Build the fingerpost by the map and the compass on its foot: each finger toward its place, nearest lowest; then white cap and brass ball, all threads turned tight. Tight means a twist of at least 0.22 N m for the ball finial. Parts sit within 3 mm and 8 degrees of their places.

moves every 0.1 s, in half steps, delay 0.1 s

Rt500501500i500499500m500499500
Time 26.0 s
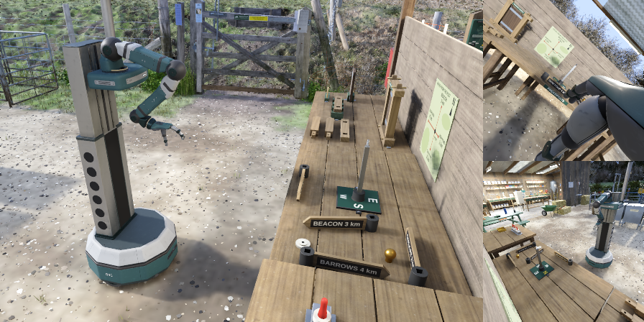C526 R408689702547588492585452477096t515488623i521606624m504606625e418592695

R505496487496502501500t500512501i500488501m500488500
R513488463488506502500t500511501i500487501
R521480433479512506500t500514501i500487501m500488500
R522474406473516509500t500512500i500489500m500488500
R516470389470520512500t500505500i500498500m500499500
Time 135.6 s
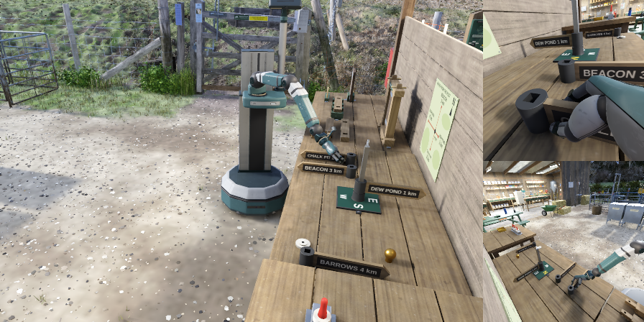C526 R647725721574566485480500402013t515533624i522561625m504561626e575635813

Rt500504499i499497499m500497499
Rt501513495i499490497m500493498
Rt503523490i499483494m500490496
Rt503526488i499482492m500489495
Ri499482493
hold
Ri499483493m501490496
hold
R500498500
R500486500
R500470500
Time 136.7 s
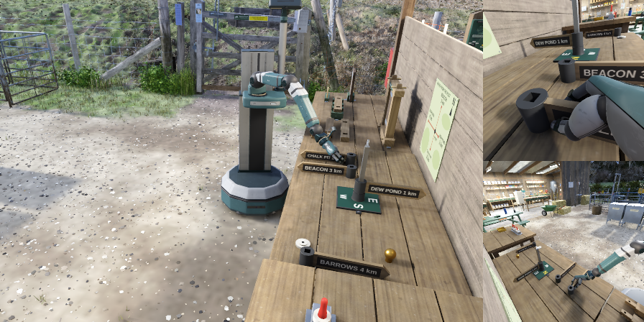C526 R647725721574566485480500402008t515536624i522559625m504559625e575635813

R500444500
R500422502
R500406502
R505404503
R518400509500498498500
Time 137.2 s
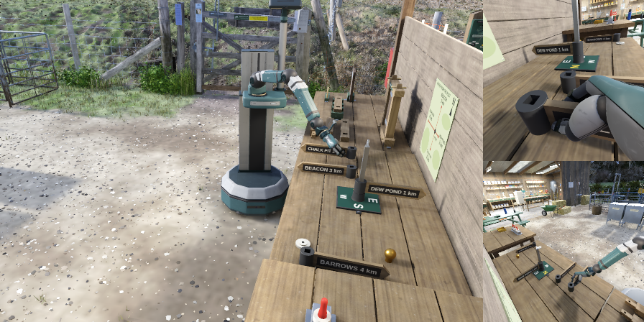C526 R647712721574566485480500402008t513536624i521559625m504560625e573624815

R534404516500496498500
R547406519499494496500t506526488
R553408522499494496500
R558406527499492496500
R556408527499492496500
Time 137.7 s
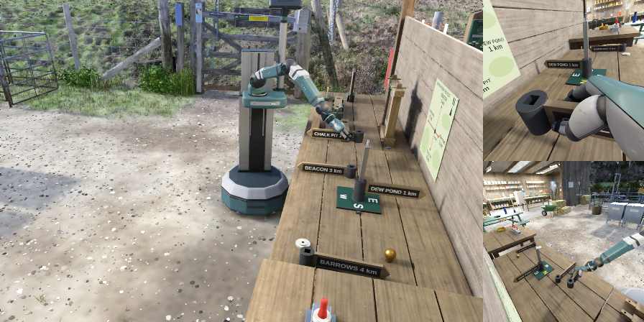C526 R656688724575565488484500401008t513536624i521559625m504559625e574612821

R556408527499492496500
R555410528499492496500
R555408532499492496500
R553410532499492496500t507527489
R553408532499492494500
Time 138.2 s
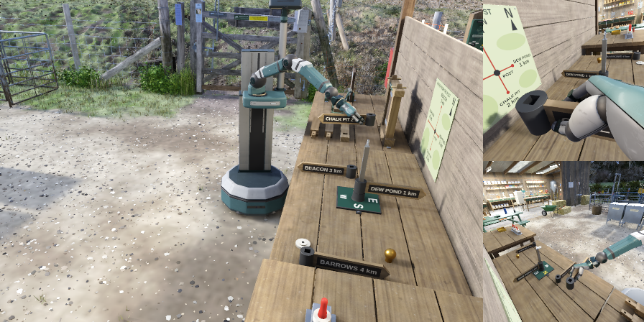C526 R670666731577563493491500400008t513536624i521559625m504559625e576605827

R553408532499492494500
R551414533
R547420529501494496500
R536436525499494496500
R526450519
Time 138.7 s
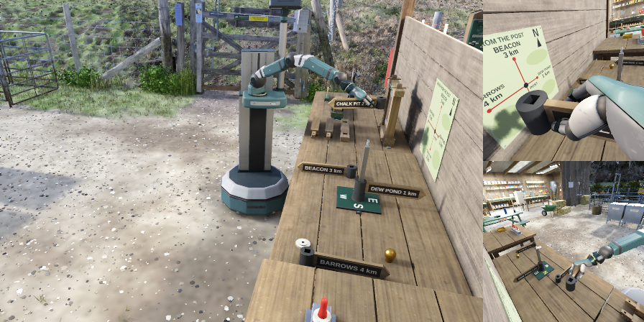C526 R684644739579561498497500400008t514536624i521559625m504559625e579604831

R513470512500498498500
R505486507
hold
hold
hold
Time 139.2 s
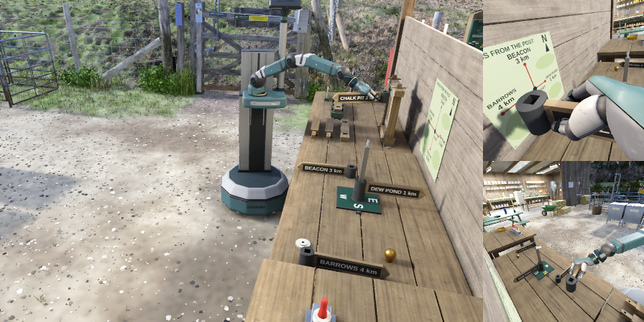C526 R688638741580560499499500400008t514536624i521559625m504559625e581604832

Rt508527488
hold
R497492505
hold
hold
hold
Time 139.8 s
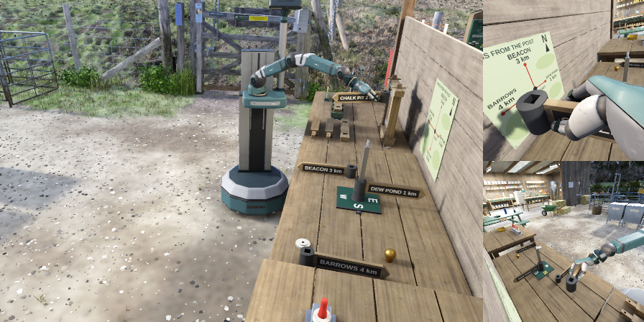C526 R688638741580560499499500400008t515536624i521559625m504559625e581604833

hold
B502500499
B507500496
B512500493
B517500490
B522500488
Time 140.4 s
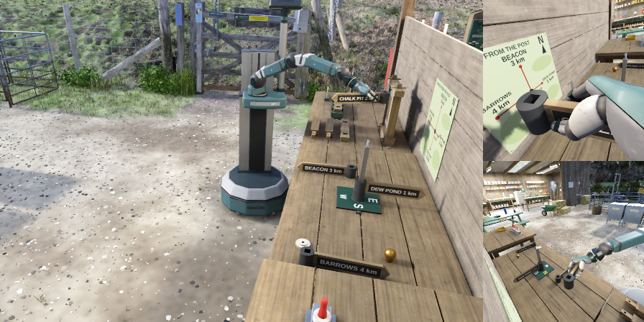C526 R685638736580560498497500400008t515536624i521559625m504559625e580604829

B527500486
B531500483
B535499480
R498494500 B540499477
B545499476
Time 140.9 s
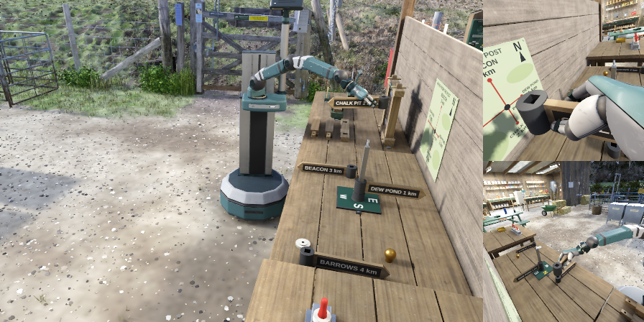C526 R674638710579560492491500400008t515536624i521559625m504559625e576604812

B549499474
B552499470
R496494501 B556498467
B559498465
B563498464
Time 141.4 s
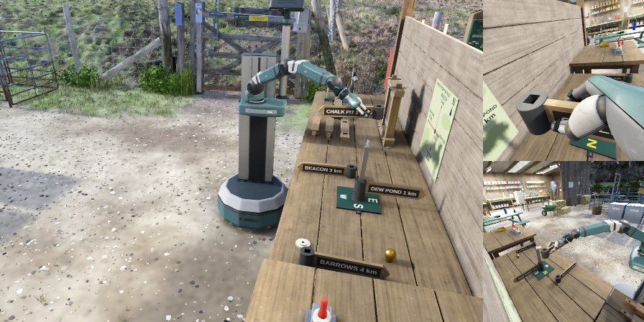C526 R652638668578560484480500402008t515536624i521559625m504559625e566604782

B566498464
B568498461
B570497460
B572497458
B574497458
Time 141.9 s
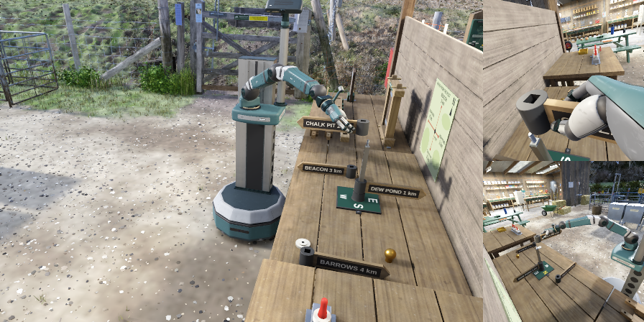C526 R616638618575560473466500406008t515536624i521559625m504559625e547604743

B575497458
B577497457
B578497456
B578497456
B577496456
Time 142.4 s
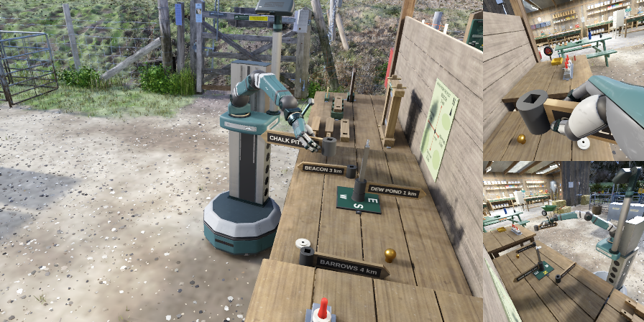C526 R568639567570560462452500412008t515536624i521559625m504559625e520604702

R499492504 B577496456
B577497457
B577497459
B575497458
B573497457
